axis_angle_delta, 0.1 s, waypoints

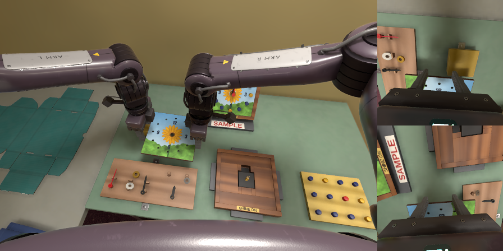R 453 -38 96, 0 -2 -100, -99 16 0, 60. L 485 158 97, 0 2 -100, 99 -16 0, 60. Base. Head 0 56. Camera 128 2 658, 55 0 -83, 0 -100 0

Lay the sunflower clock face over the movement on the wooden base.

right position: -1.2 -1.6 0.0; rotation: 0.94 0.19 -0.27 1.2; gripper: 6.0
left position: -1.2 -2.6 0.0; rotation: -0.79 -0.02 -0.61 1.8
base: 0.0 0.0 0.0
